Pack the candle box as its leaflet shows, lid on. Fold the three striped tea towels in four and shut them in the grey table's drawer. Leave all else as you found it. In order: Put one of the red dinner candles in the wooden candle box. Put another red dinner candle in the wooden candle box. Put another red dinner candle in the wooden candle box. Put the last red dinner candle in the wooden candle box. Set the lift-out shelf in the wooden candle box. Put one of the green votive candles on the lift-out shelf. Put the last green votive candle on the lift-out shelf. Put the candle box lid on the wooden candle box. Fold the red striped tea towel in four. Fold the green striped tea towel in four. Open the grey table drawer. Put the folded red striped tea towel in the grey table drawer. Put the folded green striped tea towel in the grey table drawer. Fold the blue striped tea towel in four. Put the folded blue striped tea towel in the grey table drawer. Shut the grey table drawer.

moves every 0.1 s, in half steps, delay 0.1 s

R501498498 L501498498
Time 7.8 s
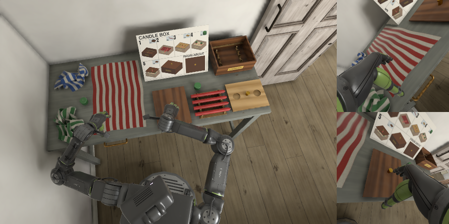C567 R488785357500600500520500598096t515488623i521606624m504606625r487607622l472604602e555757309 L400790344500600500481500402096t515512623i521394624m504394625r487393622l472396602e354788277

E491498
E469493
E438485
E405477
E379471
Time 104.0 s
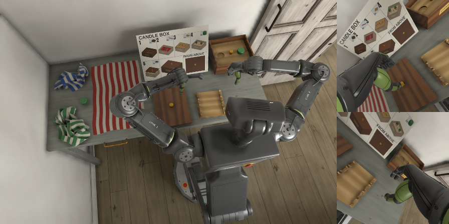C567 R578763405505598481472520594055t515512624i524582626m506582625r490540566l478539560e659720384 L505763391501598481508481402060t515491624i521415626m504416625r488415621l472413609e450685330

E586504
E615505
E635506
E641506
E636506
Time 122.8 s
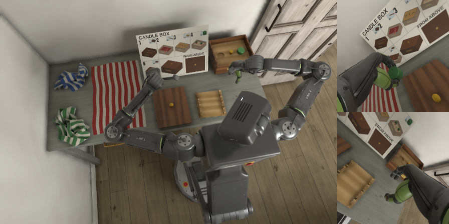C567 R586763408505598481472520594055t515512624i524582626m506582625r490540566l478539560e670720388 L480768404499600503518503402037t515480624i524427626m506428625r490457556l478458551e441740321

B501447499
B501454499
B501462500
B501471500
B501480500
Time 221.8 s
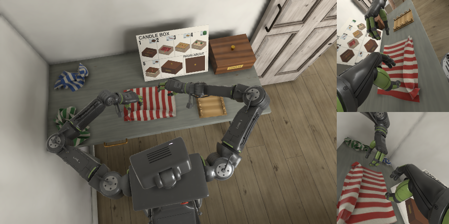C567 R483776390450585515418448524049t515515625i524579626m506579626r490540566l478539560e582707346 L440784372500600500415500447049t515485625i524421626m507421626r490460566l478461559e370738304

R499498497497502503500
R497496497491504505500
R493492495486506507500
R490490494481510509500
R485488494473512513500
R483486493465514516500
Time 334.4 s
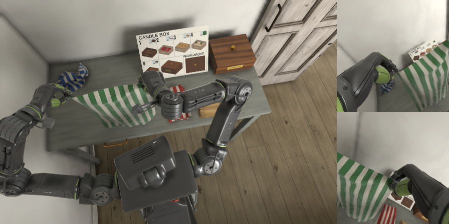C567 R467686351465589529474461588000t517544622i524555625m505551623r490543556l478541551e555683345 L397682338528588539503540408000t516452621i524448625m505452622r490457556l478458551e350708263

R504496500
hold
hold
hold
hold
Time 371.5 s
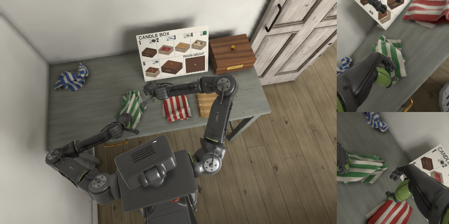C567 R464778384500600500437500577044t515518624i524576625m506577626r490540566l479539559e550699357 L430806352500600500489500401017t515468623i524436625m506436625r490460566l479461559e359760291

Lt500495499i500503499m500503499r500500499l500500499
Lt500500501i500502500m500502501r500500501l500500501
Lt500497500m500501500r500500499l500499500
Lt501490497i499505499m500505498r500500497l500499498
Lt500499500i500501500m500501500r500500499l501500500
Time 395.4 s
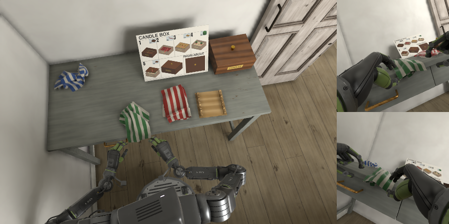C567 R466806322436555554485422561030t515525624i524570625m506570626r490540566l479539559e577792277 L428805316538555574510577437032t515476625i524430625m506429625r490460566l479461559e364774213

hold
hold
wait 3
R499500502
L499498502
hold
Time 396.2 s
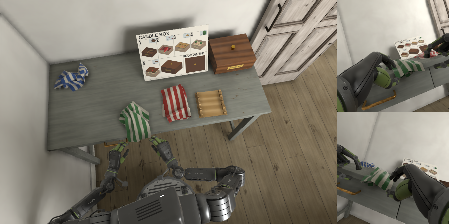C567 R466806323436553556488422561032t515523624i523571625m506571625r490540566l479539559e576793276 L429806316539553575511578439032t515476625i524430625m506429625r490460566l479461559e364775213

hold
hold
R501500503t500499500 L504500502t500501500i500499500m500499500
R498502506t500496500i500503500m500503500 L503502503t500504500i500496500m500497500
R494506509e492500510 L505504509
R494508510t500494500i500506500m500506500 L506506513t500505500i500495500m500495500
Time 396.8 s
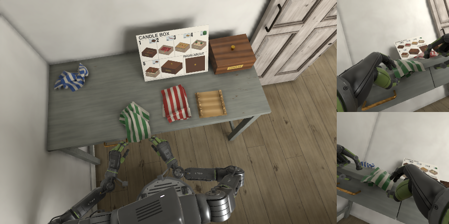C567 R465807324436553556488422561036t515521624i523572625m506572625r490540566l479539559e575793277 L429806316539553575511578439036t515479625i524428625m506427625r490460566l479461559e365776213

R490510513t500495500 L506508517t500505500i500495500m500495500
R490512515t500495500i500505500m500505500 L508510518t500505500m500495500
R490512515t500495500i500505500m500505500 L508510518t500506500i500495500m500495500
R490514515t500495500i500505500m500505500 L507510520i500496500m500496500
R490512513t500494500i500505500m500505500 L508508516t500506500i500494500m500495500
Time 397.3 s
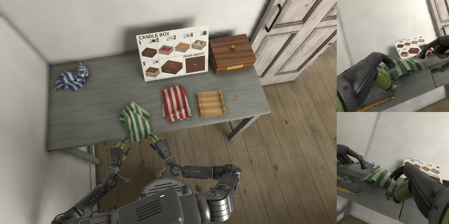C567 R462810328436553556488422561051t515514624i523580625m506580625r490540566l479539559e571795278 L430809322539553575511578439051t515486625i524420625m506420625r490460566l479461559e368781216

R493508512t500495500i500504500m500504500 L506508513m500496500
R494506509i500503500 L503504510t500504500i500497500m500497500
R496504505 L501502507m500498500
R498500504 L502500505i500499500
R500498504 L503498503
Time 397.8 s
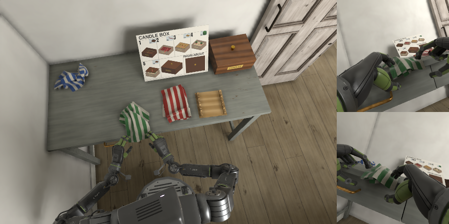C567 R460813330436553556488422561061t515508624i524585625m506585625r490540566l479539559e569795279 L431811325539553575511578439061t515492625i524415625m506415625r490460566l479461559e370783218

R499498508 L501498507
R497498512 L500498511
R496498516 L500498515
R497498518 L500498517
R497498518 L500498517
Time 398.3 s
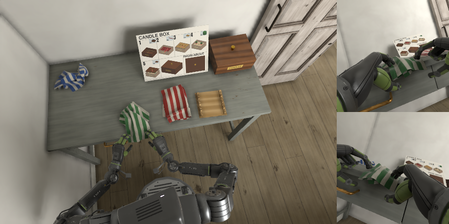C567 R459812333436553556488422561062t515508624i524585625m506585625r490540566l479539559e568795281 L431811328539553575511578439062t515492625i524415625m506415625r490460566l479461559e371784220

R495498517 L500498515
R495498517e492496514 L502496516
R495498517e492494514 L500498515
R496498516e492496510 L500498517
R496496516t500502500i500499500e493498508 L500496515t500501500
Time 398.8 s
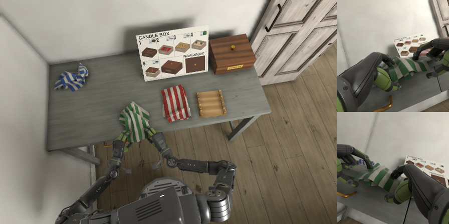C567 R458812339436553556488422561062t515508624i524585625m506585625r490540566l479539559e566794284 L431811332539553575511578438062t515492625i524415625m506415625r490460566l479461559e372786223

R498492510t501506500i500497500m500497500e495498507 L502496512t500496500i500503500m500503500
R498488504t500505500i500495500m500495500 L501494509t500497500i500505500m500505500
R501484498t500503500i500498500m500499500 L501488503t500497500
R502480494t500509500i500495500m500496500r500500498l500500498 L502484496t500497500i500505500m500505500
R504482495t500503500i500498500m500498500r499500500l499500500 L502482494
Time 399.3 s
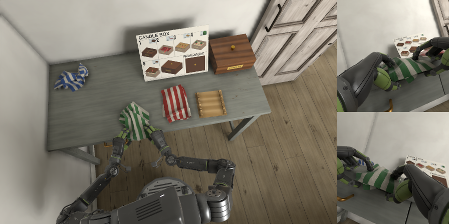C567 R457810340436553556488422561053t515513624i524581625m506582625r490540566l479539559e565794285 L431809335539553575511578438055t515489625i524420625m506419625r490460566l479461559e372786224

R502484496t501511499i500494500m500493499r500500499l500500499 L502484494t500496500i500504500m500504500
R502488496t501518496i499489499m500489498r500500497l500500498 L502488496t500496500i500502500
R502492496t500502500i500498500m500498500r500500501l500500501 Lt500496500
Rt499493501m500502501l500500502 L503496499t500496499i500503499m500503499
Rt499489501r500500502l500500502 Lt500499500i500501500m500501500
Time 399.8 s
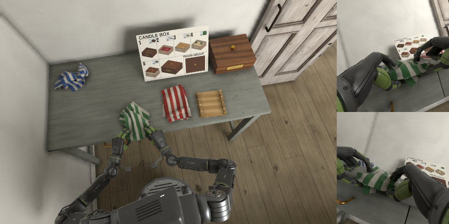C567 R457807339436553556488422561033t516525623i523573625m506574624r490540564l478539558e566793285 L431807334539554575511578438045t515484625i524424625m506424625r490460566l479461559e371785224

Rt499494500r500500501 Lm500499500
Li500498501
Li500499500
Rt500501500
Lt500499500
L502498496
hold
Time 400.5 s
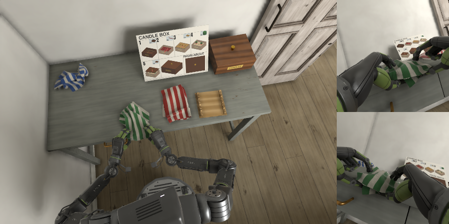C567 R457807340436553556488422561044t515517624i523576625m506576625r490540566l478539559e566793285 L431807334539553575511578438044t515483625i524424625m506423625r490460566l479461559e371785224

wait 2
R502498496t500503500i500499500m500499500 Lt500496499i500501500m500501500
R502500494t501510499i500495499m500495499r500500498l501500498 L502498496t500489498i499505499m500504499r500500498l500500498
R502500494t500504500i500495500m500495500r500501500l501500500 L502500494t500495500i500505500m500505500r500500501l501500500
R504500495t500503500i500496500m500496500r500500501 L502500494t500497500i500504500r500500501
R504500495t500501501i500497501m500496501r500500501l500500501 L502500494t500499501i500503501m500504501r500500501l500500501
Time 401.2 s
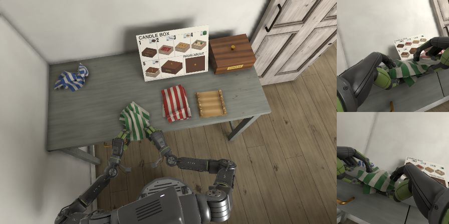C567 R457807339436553556488422561033t515524624i523572625m506572625r490540565l479539559e566793284 L431807333539553575511578438033t515476624i523428625m506427625r490460566l479461559e371785223

R502500494i500496500m500496500 L502500494t500497500i500504500m500504500
R502500494t500503500i500495500m500495500 L502500494t500497500i500505500m500505500
R502500494t500504500i500494500m500495500 L502500494t500496500i500505500m500505500
R502500496t500505500i500495500m500495500 L502500496t500496500i500505500m500505500
R502500496i500495500m500495500 L502500496t500496500i500505500m500505500
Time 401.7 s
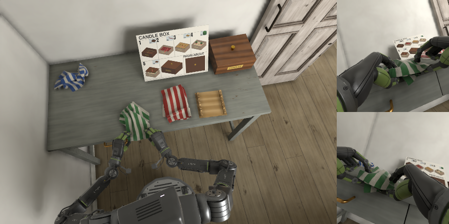C567 R458807338436553556488422561025t515526624i523566625m506566625r490540566l479539560e567794284 L431807332539553575511578439024t515473624i524434625m506433625r490460566l478461560e371785222

R502502494t499504500i500495500m500495500 L502502496t500496500i500505500m500505500
R502504494t499504500i500495500m500495500 L502502494t500496500i500505500m500505500
R502504496t500505500i500496500m500496500 L502502494t500496500i500505500m500505500
R502502496t500505500i500494500m500495500 L503502497t500496500i500505500m500505500
R502502496t500505500i500494500m500495500 L502504496t500496500i500506500m500505500
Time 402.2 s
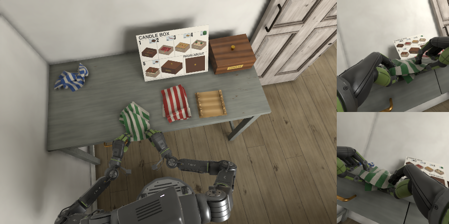C567 R458809337436553556488422561009t515533624i524558626m506558625r490540566l479539560e567794283 L432808331539553575511578439009t515466624i524442626m506442625r490460566l478461560e371785222

R502502496t500505500i500494500m500495500 L502502496t500496500i500506500m500505500
R502502496t500505500i500494499m500493499 L502500496t500496500i500506500m500505500
Rt500505500i500494499m500497499 Lt500495500i500507499m500507499e497498503
Rt500506500i500495499 Lt500494500m500503499
Rt500507499m499498498 L502502501500500500500t500492499
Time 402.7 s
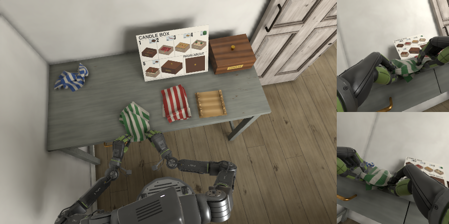C567 R458809336436553556489421561000t515539625i524550626m507557627r490540566l479539560e567795283 L432808331539553575511578439001t515463625i525448626m507445627r490460566l478461560e371785222

Rt500508499 Lt500490497i498506498m499507497
Rt501508497i498496498m499494497 Lt501481493i496510496m499512495r500500497l501500498
Rt502517493i497491496m499489495r500500498l500500498 Lt502473488i494515494m498516492
Rt504525488i495487494m499484492r500500497l501500497 Lt503472487i495515493m498516491r500500497l501499497
Rt504529487i495487494m499484492r500500497 Li496516493r500500497
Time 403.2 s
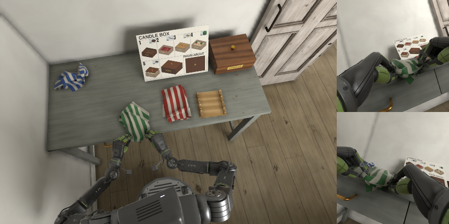C567 R458809336436553556488421561000t513541625i524547625m506556626r490540565l479539558e567795283 L432808331539553576511579439000t514461625i522448626m507447626r490460564l479461558e371785222

Rr500500497l501501497 L503504499r500500497l501500498
Rr500500497 Lt503472487m496515492r500500497l500500498
Rr500500497l500500498 Lr500500497l500500498
Rr500500497l500500498 Li492513494l500500498
Rl500500498 Lr500499497l500499498
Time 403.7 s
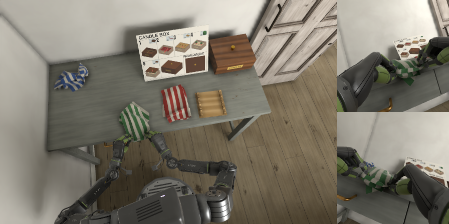C567 R458809336436553556489421561000t513541625i524547625m509554626r490540560l479540555e567795283 L432808331539553576511579439000t513459624i527451625m504447626r490460559l479460554e371785222

Rr500501497l500501498 Lt505473488i494514494l500499498
Rl500501498 Lt506478491i498514494m502513494
Lt505483494i499512495m503511495r499498499l500499499
Rr499501499l500501499 Lt504489497i498508497m503508497r499499501l500500501
Lt503490497i497506498m501508497r500500502l501501502
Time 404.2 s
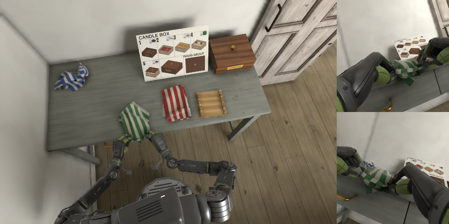C567 R458809336436553556489421561000t513541625i524547625m509554625r490541557l478541552e567795283 L432808331539553576511579439000t513459624i525450626m506447626r490458557l478459552e371785222

Rr500501499 Lt502489496i497507497r500500503
Rr500502499 Lt502488496i497508497m499509496r500500502
Lt503486496i497509497l500500501
Lt503485495m499510495
Lt503484494i496509496m499511495
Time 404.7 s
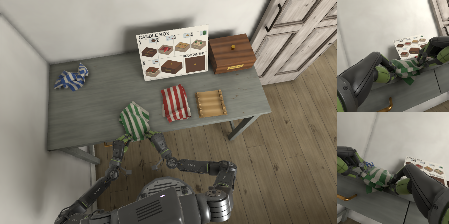C567 R458809336436553556489421561000t513541625i524547625m509554625r490543556l478542551e567795283 L432808331539553576511579439000t513460625i525450625m506447627r490458560l478460554e371785222

Lt503483493i496510496
Lt503481493m499512494r500500499l500500499
Lt504480492i496510496
R502498501 L502500501t504479492i495510496m498512494
R502492501 L500494500t504478491m498513493r500499499l501499499
R501478503e504490510 L499480502t504477491i495511495
R503464503e505486515 L499464502r500499498l500499498
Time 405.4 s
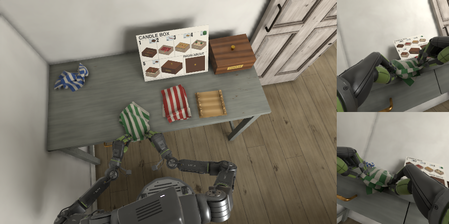C567 R458807336436553556488422561000t513541625i524547625m509554625r490543556l478542551e567794284 L432807331539553575511578439000t513460625i524451625m506448626r490458559l479459553e370784222

R503454503e507486516 L497452503t503485495i497508497m499509496r500499498
R502450505497500501500e505486519 L495448507498500499500t503486496r500499498
R502448512496500500500 L494446510496500498500
R501446518494500498500 L494446515494500500500
R500448522493500497500 L494448519492500499500t504483494i497510496m500510495
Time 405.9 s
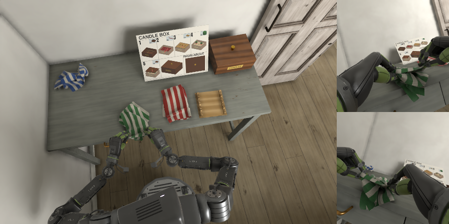C567 R458793339436555554488424563000t513541625i524547625m509554625r490543556l478542551e568789289 L430793333539555574512576436000t513460625i524450626m506447627r490457556l478459551e365777226

R500450522490500498500 L492448520490500498500t504480493i496511496m500511494
R502450522490502498500 L492448520490500498500t504478491i496512495m499513493
R501450524492502499500e496464537 L492450519492500499500t504476489i495513494m498514492
R500454522492500499500e496464537 L493452517492500499500t505473488i495515494m499515492
R503458519493500497500 L491458516494500500500t505472488m501515492
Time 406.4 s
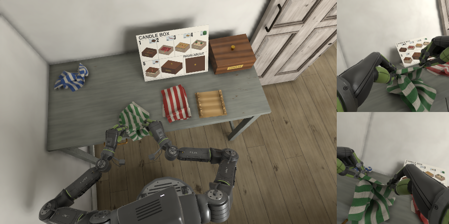C567 R456780344437560549487430570000t513541625i524547625m509554625r490543556l478542551e566781299 L428780339540561569514570430000t512460625i523450625m503449626r490457556l478459551e360767234

R506470513494500498500 L494468510496500500500
R505478509 L495476507t507472488i501517493
R505490504 L497488501498500499500
R504496502 L498496499
hold
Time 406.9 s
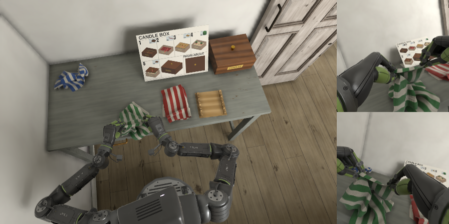C567 R457776346437562547486432572000t513541625i524547625m509554625r490543556l478542551e566778302 L428776341541562567514568428000t514461625i522449626m508449627r490457556l478459551e358763237

hold
Lt504470487
hold
hold
hold
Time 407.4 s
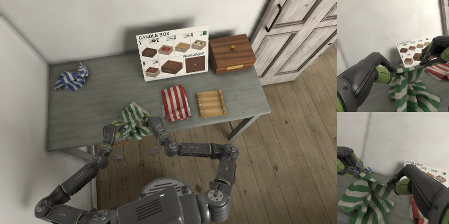C567 R457776346438562547486432572000t513541625i524547625m509554625r490543556l478542551e566778302 L428776341541562567514568428000t514461625i523449626m508449627r490457556l478459551e358763237

hold
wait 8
R502494501498502499500 L498494499500500500500
R502488501 L497490501499502497500
R501476503499502497500 L497484503496504494500
R498466504497502497500 L496480505493504491500
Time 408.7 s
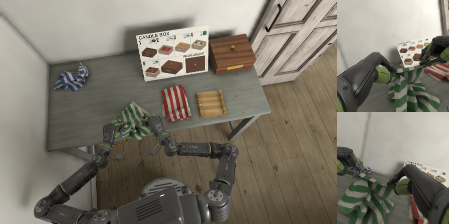C567 R456773347439563547486433573000t513541625i524547625m509554625r490543556l478542551e565777303 L427774341543563565514566427000t514461625i523449626m508449627r490457556l478459551e357761237

R498456506495502496500e487468527 L496474505492504488500
R496450505495502496500e485464531 L496470505493504486500
R496448505495502496500e482466529 L496468505491504485500
R494448504493502497500e481466527 L496468505491506485500
R493448501495502496500e479464526 L495468507493506486500
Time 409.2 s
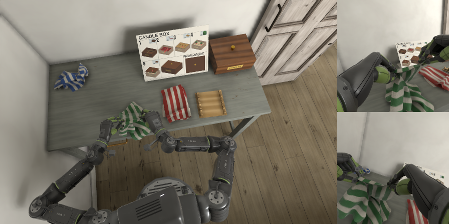C567 R455761348442568545485437576000t513541625i524547625m509554625r490543556l478542551e560768311 L426767343554561558519558421000t514461625i522450626m508449627r490457556l478459551e355754238

R493450501495502496500 L497470507490506487500
R492450503495502496500 L498470506490506487500t503477492i498513495m497511494r500500499l500499499
R491448505495502496500 L498468506493506486500t503480493i498511496m497510495
R490450503493502495500 L498470506491506485500t503484495i498509497m498508496
R490450503495502496500 L498470506490506487500
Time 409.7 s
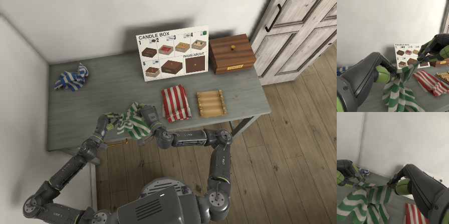C567 R452748350446573542484442580000t513541625i524547625m509554625r490543556l478542551e553758317 L426759345565558549522548415000t513462625i524451625m506449627r490457556l478458550e354746240

R490450503495502496500e475456520 L498468506492506488500
R488450502495502496500 L500468504493506486500
R488448504494502498500 L498470506491504485500
R488450502494502498500 L498470506490504487500
R488452502493502495500 L498470506490506487500
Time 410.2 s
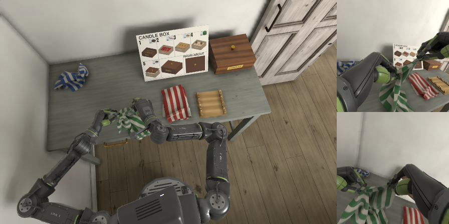C567 R448734351449577539484447583000t512541625i524547625m509554625r490543556l478542551e545747322 L425751347574553541523537410000t513462625i524451625m507449627r490457556l478458550e353738242

R486452503493502495500 L500470504491506485500e499458508
R484450502495502496500 L500470506493504486500
R484450502495502496500 L500470506492504488500
R484452502495502496500 L498470506490506487500
R484450502495502496500 L498468506491506485500
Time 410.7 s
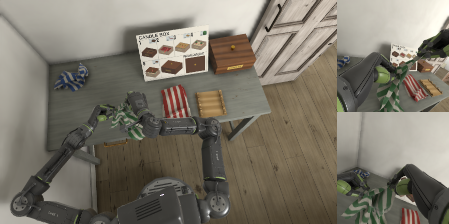C567 R443722352454581535483452586000t512541625i524547625m509554625r490543556l478542551e535736323 L424743348583546533522526406000t513462625i524451625m507449627r490457556l478458550e353729244

R484452502494502498500e470454499 L500470504491506485500
R482452501494502498500 L502472505491506485500
R482452501495504496500 L502470505491506485500
R482454501495504496500 L500470504491506485500
R485458500495502496500 L498472504492504488500
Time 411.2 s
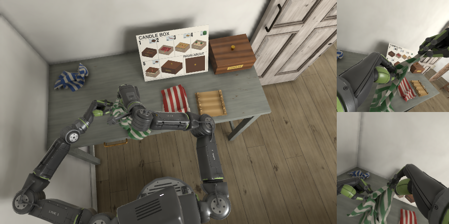C567 R437710353458585532483458589000t512541625i524547625m509554625r490543556l478542551e525723322 L423735350590536524520515403000t513462625i524451625m507449627r490457556l478458550e354732246

R487464501495500496500 L500478504493504491500
R491472501 L502482501496502494500
R496482498 L503490499498502495500
R501490498499502502500 L503494499
hold
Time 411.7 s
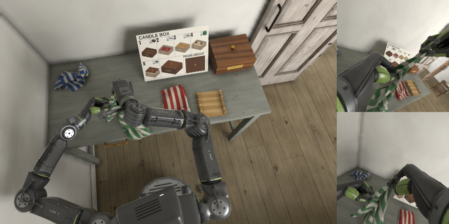C567 R434704353459586530483461591000t512541625i524547625m509554625r490543556l478542551e521718320 L423731351593531520518510402000t513462625i524451625m507449627r490457556l478458550e354732248

R503496497500500500500
R503496497
hold
hold
hold
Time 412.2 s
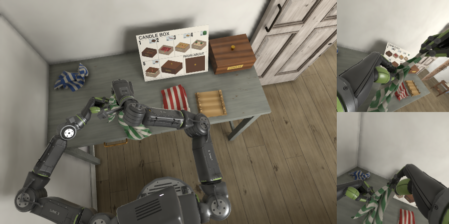C567 R434704353460587530483461591000t512541625i524547625m509554625r490543556l478542551e521718320 L423731351593531520518510402000t513462625i524451625m507449627r490457556l478458550e354732248

hold
hold
hold
hold
hold
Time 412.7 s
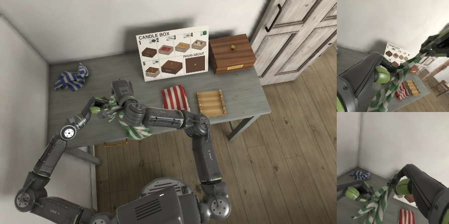C567 R434704353460587530483461591000t512541625i524547625m509554625r490543556l478542551e521718320 L423731351593531520518510402000t513462625i524451625m507449627r490457556l478458551e354732248

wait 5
Ll500501501
Lt503489496i499503498m499504496r500501502l501502502
Lt502498498i500495500m500497498r500501504l501503504
Lt502503499i500490501m500493499r500502509l501501505
Lt502504499i500489500m500492499r500501505l500501504
Li500491499m500494500
Li500496499m500498500r500500502l500500502
hold
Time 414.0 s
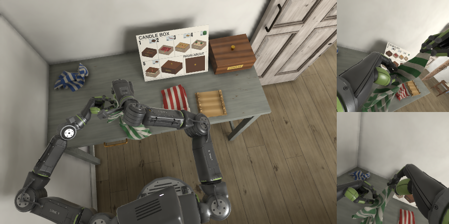C567 R435704353460587530483461590000t512541625i524547624m509554625r490543556l478542551e521718320 L423731351593531520518510402010t515466624i524440625m506440625r490459563l478461556e354732248

Lt500503500i500497500m500497500l501500502
L503498497r500501501
L503502497t500504500i500496500m500496500r500501501
L503506499l500500501
L503510499
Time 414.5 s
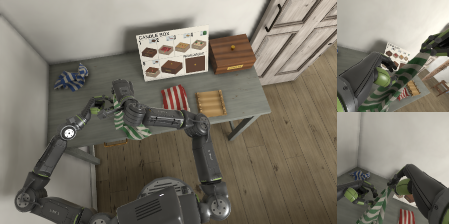C567 R435704353460587530483461591000t512541625i524547624m509554625r490543556l478542551e521718320 L423732351593531520518510402018t515469624i524436625m506437625r490460566l479461559e354733248

L505510498
L503512497
L502524496
L502536496
L503544497
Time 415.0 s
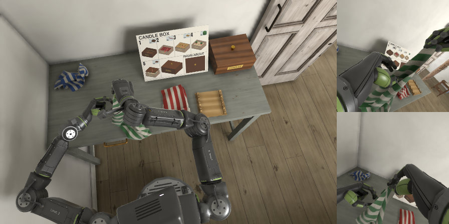C567 R435704353460587530483461591000t512541625i524547624m509554625r490543556l478542551e521718320 L423738351593531520518510402020t515470624i524435625m506436625r490460566l479461559e354736247

L503550497e500518496
L502552496e501518498
L501552498e502526496
L501552498e504534500
L502550496e505536498
